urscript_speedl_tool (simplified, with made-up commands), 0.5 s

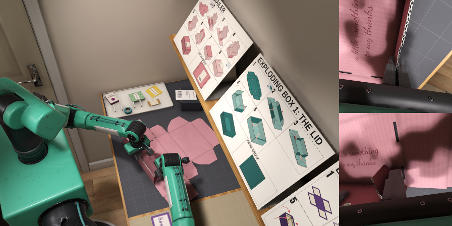R 7 1302 730, -17 95 24, 53 30 -80, 0. L -104 1284 815, 0 100 1, -82 1 -57, 2. Base. Camera 1335, 3 76 65, 100 -4 0

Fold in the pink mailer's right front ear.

right: speedl(in_tool([-0.056, -0.055, 0.018, 0.07, 0.00, 0.00]), a=5)
right: rq_move(255)
left: speedl(in_tool([0.000, 0.000, 0.000, 0.00, 0.00, 0.00]), a=5)
left: rq_move(255)
set_base([0.000, 0.000, 0.000])
